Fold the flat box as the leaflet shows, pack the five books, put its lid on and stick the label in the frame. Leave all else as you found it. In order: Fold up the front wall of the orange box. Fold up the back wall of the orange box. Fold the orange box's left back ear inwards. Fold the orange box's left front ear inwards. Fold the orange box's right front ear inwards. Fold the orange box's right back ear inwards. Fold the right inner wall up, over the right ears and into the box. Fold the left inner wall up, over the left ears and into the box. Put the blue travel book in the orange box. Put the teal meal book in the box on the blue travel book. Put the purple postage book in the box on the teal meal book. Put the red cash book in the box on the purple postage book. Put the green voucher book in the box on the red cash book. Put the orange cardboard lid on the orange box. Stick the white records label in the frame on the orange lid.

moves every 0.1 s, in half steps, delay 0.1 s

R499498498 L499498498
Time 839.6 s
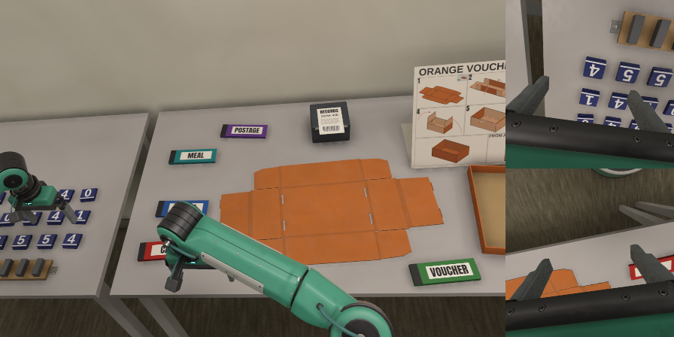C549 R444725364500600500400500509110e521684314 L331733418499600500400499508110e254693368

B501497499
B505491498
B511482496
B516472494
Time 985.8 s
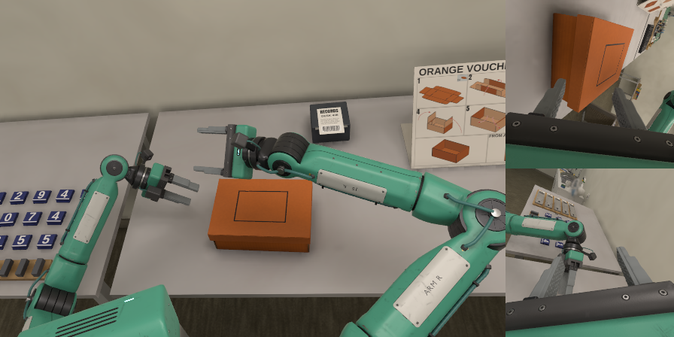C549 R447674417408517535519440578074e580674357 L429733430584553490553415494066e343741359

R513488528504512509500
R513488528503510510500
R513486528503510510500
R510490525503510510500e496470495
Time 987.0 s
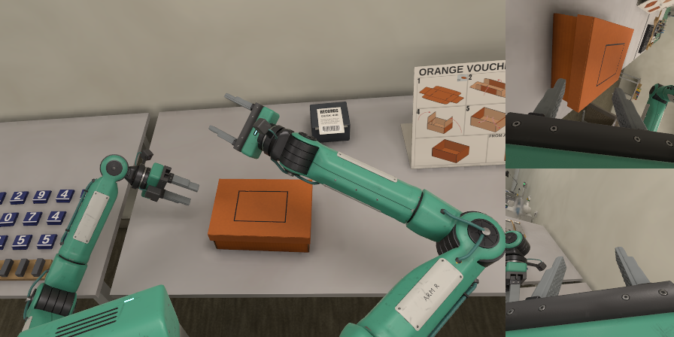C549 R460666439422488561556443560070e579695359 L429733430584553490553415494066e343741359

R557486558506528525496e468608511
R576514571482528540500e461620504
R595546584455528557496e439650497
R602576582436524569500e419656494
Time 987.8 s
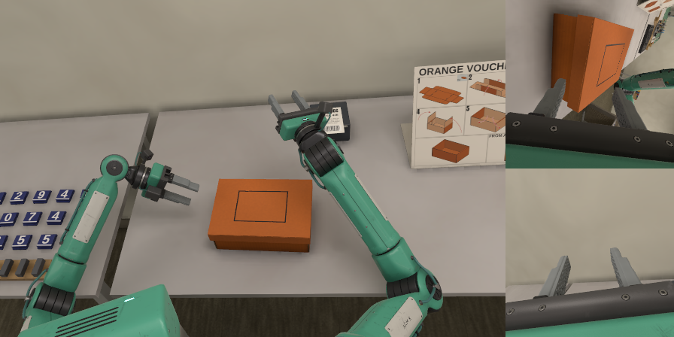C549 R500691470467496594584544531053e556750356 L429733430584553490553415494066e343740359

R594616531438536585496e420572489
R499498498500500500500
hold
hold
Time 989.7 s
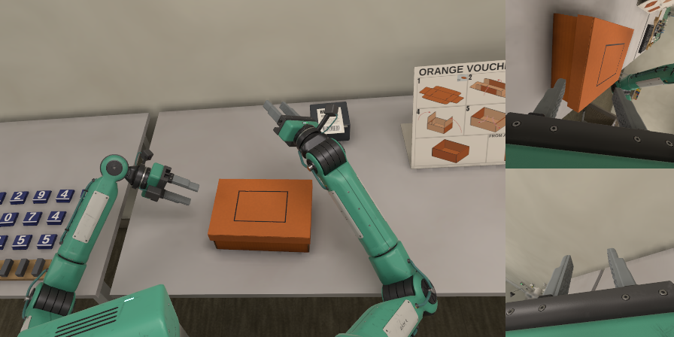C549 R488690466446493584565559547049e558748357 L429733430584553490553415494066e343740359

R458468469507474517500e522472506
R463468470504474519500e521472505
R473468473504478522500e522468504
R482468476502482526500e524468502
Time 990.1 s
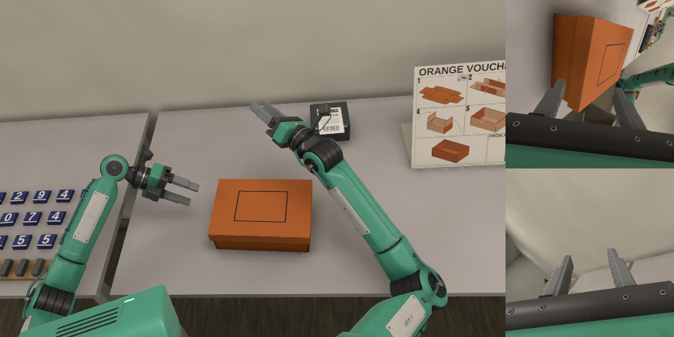C549 R479685460432482571547564561049e562743357 L429733430584553490553415494066e343740359

R494470482498486528500e523468501
R506470491496492528500e523466501
R516476501493498527500e520470500
R524484510490502530500e517474500
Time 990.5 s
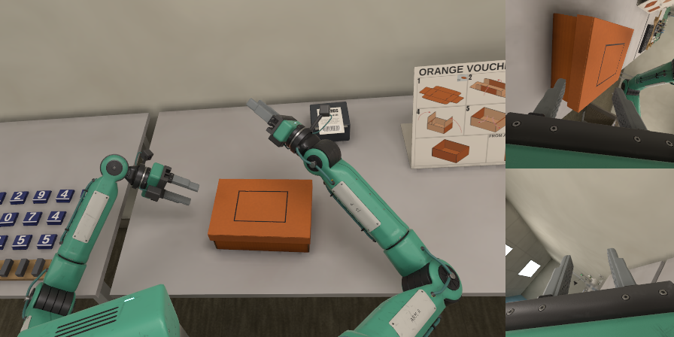C549 R477678457430468564527572564049e569735357 L429733430584553490553415494066e343740359

R534490520485506531500e516474498
R544502527481512529500e516476495
R553512533479516525500e518474494
R560528538474520522500e520472493
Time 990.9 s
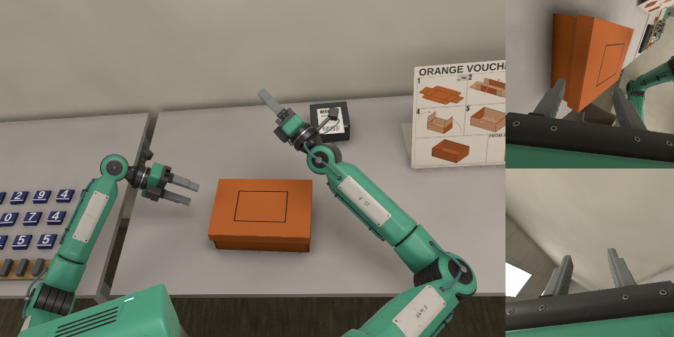C549 R486677462443461572512583554049e575727355 L429733430584553490553415494066e343740359

R565536542471524521500e520472493
R568550539467526519500e519474491
R571560537465526513500e519472491
R571568530463526510500e517474490
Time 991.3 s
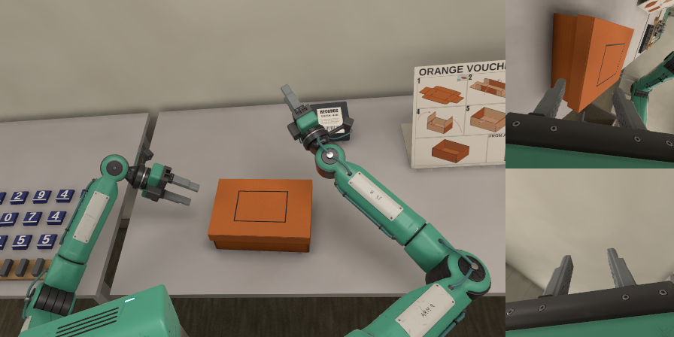C549 R499685470460469586506593536049e578723353 L429733430584553490553415494066e343740359

R571574523461526508500e517474490
R568578515462526505500e514476492
R567580508462524503500e513480491
R563580501462522503500e511480492
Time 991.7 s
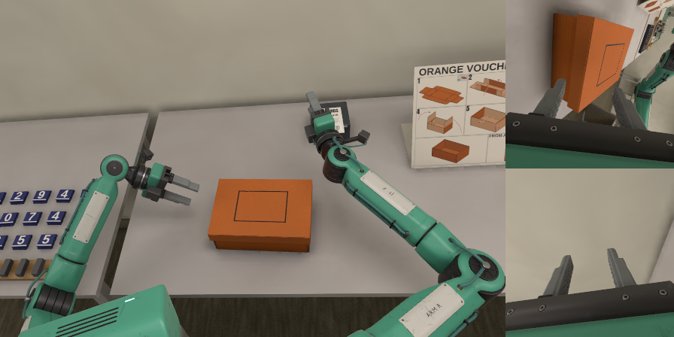C549 R514701476479493597504600508049e583717350 L429733430584553490553415494066e343740359

R558576495464520501500
R551570488467518502500
R543564484470514500500
R537556483473512500500
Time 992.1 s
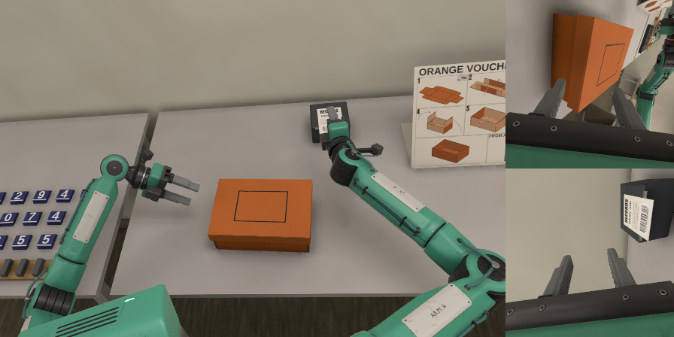C549 R527718476493518598502598482049e586713347 L429733430584553490553415494066e343740359

R533548484476510500500
R524538482480508500500
R517530485484506499500
R512520489489504498500
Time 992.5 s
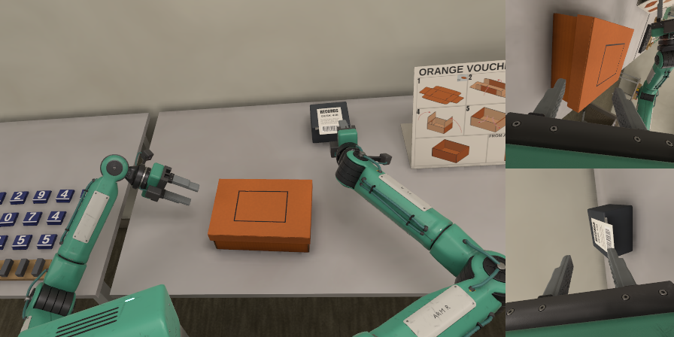C549 R534729473500536593499593464049e587711345 L429733430584553490553415494066e343740359

R505508494494502499500
R501500494
hold
hold
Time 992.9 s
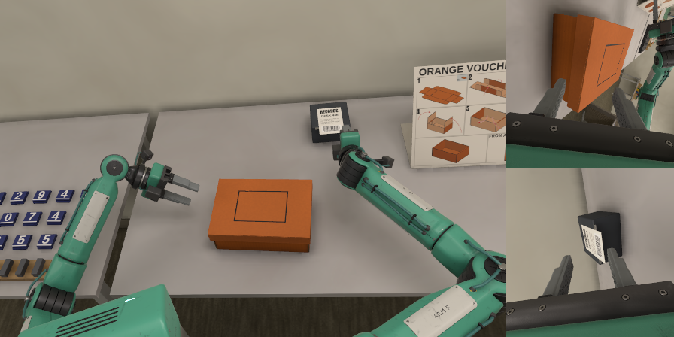C549 R536732471502540591499591460049e588711345 L429733430584553490553415494066e343740359

hold
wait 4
R480528530517498500495
R462560560534494500491
R462568570534494500500
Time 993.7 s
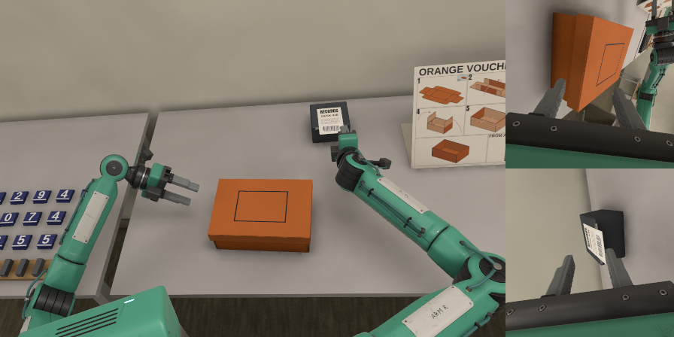C549 R533738478500529596500596471040e584718348 L429733430584553490553415494066e343740359

R474550566527498500488
R486524555
R493510545506500498472
R499498526
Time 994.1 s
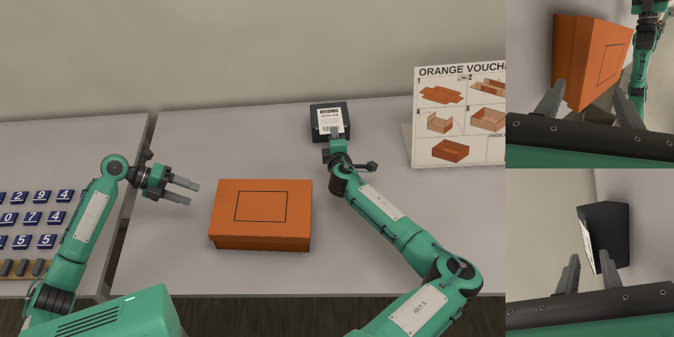C549 R530745490500518598500598482018e576728354 L429733430584553490553415494066e343740359

hold
R498500504
hold
hold
hold
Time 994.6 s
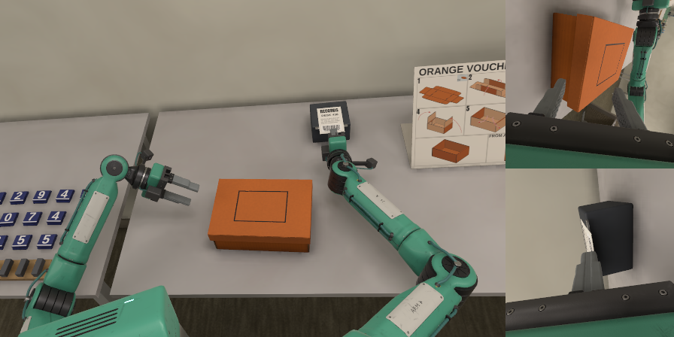C549 R530745491500517598501598483000e573729356 L429733430584553490553415494066e343740359

hold
R498486504504500502500
R498474504508500501500
R497466507510500500500
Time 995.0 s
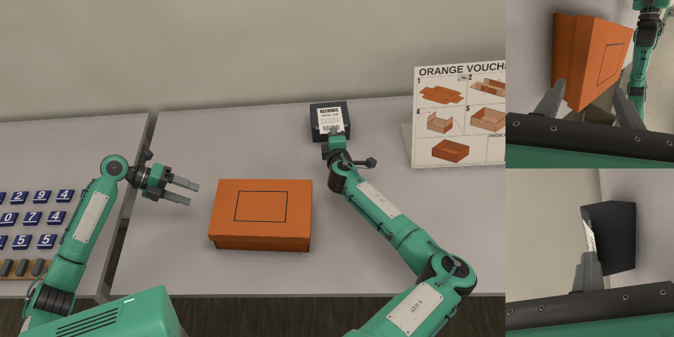C549 R530744492500516599500599484000e573729356 L429733430584553490553415494066e343740359

R498456504507500500500
R500446503e504470512
R500436503494500499500e509448519
R498418497480500500500
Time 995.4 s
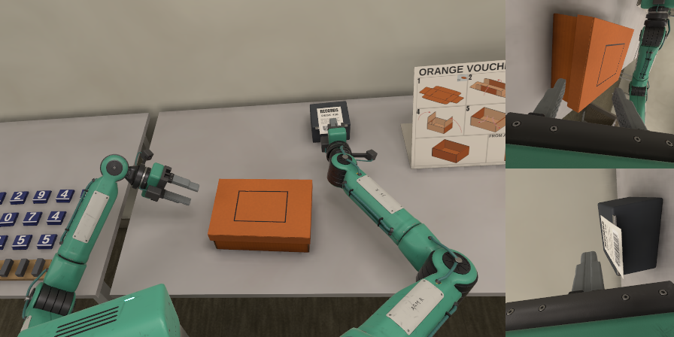C549 R530733493500513599500599487000e574724358 L429733430584553490553415494066e343740359

R498408487470500500500
R499434486477500499500
R499476491
hold
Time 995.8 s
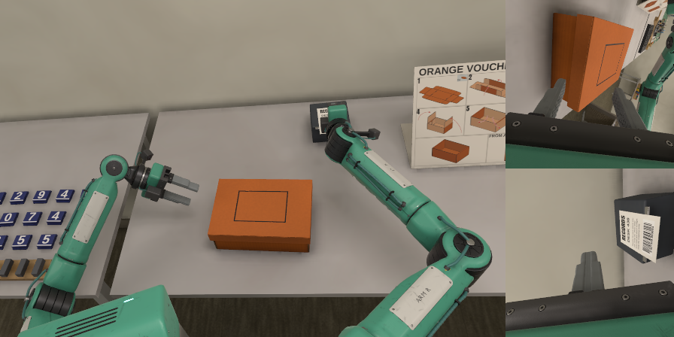C549 R529720492500528596500596472000e577710359 L429733430584553490553415494066e343740359

hold
hold
hold
R498534480504500499540
R497574462507500500500
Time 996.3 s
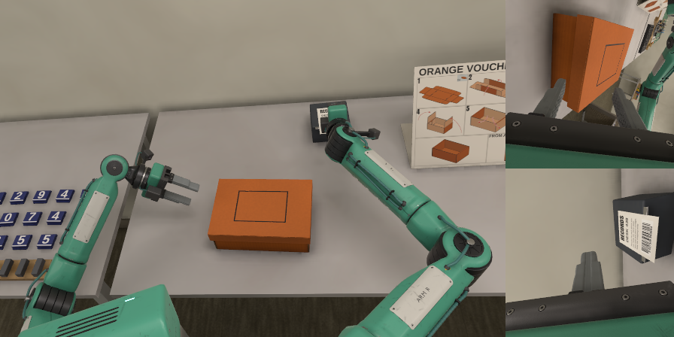C549 R530721492500528596500596472000e577710359 L429733430584553490553415494066e343740359

R499592458510500500500
R500584470511500502500
R498572494510500500500
R497552520509500499488
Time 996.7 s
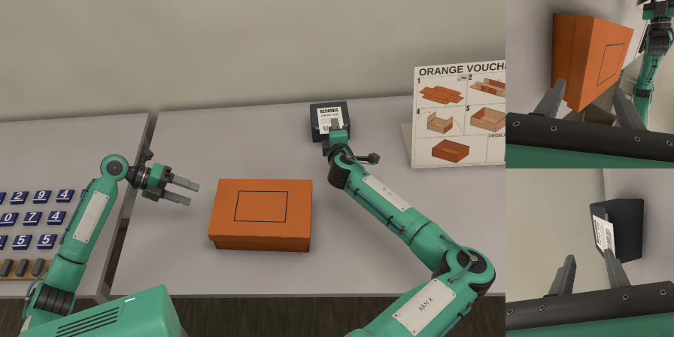C549 R530738485500521598500598479040e579721353 L429733430584553490553415494066e343740359

R497530540
R497512544503500500500
R497500530
hold
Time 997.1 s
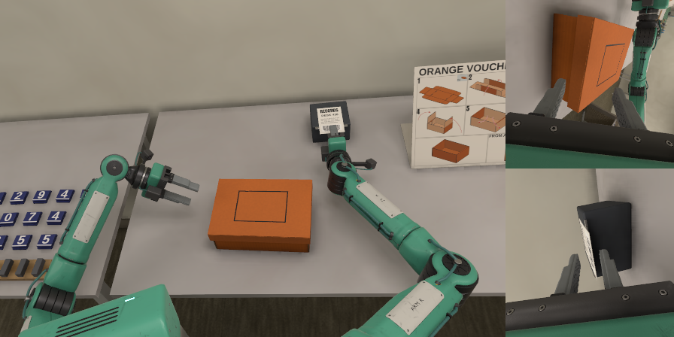C549 R529746493500517599500599483028e572728357 L429733430584553490553415494066e343740359

hold
R500496497500500500472
hold
hold
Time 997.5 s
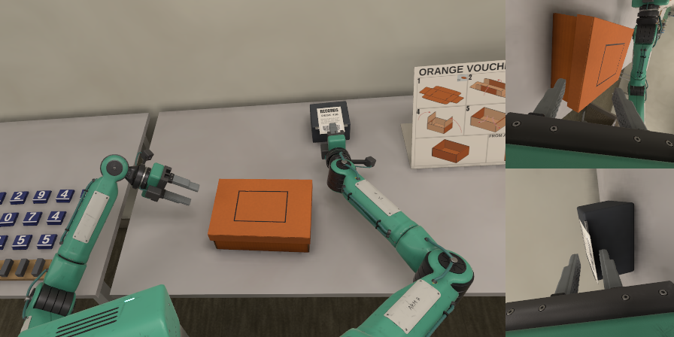C549 R529746494500517599500599483007e572728357 L429733430584553490553415494066e343740359

hold
hold
hold
R497488500497500500500
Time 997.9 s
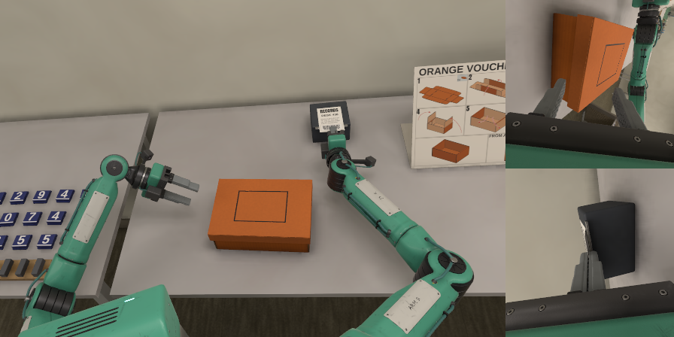C549 R530746494500517599500599483000e572728357 L429733430584553490553415494066e343740359

R498476504494500499500e501470514
R499464508492500499500
R499458513487500499500
R498456511484500499500
